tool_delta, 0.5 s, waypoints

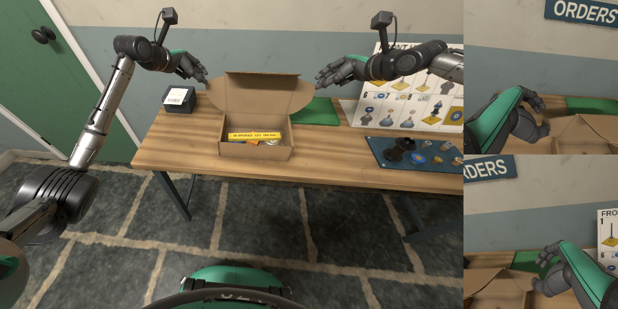R 272 290 510, -62 74 25, 36 -1 93, 27, tips 15 26 125, 24 68 125, 7 67 126, -10 41 66, -21 39 60. L -96 290 547, 66 74 12, 18 0 -98, 28, tips 15 -25 124, 23 -69 125, 7 -67 126, -10 -40 66, -22 -39 59. Base. Head 5 45. Camera 508, -1 79 62, 100 1 0

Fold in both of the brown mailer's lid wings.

R498495530499500502481t500510500i500490500m500488500l500500500 L498504530501500498483t500492500i500508500m500512500r500500500l500500500 B500500500 E500500
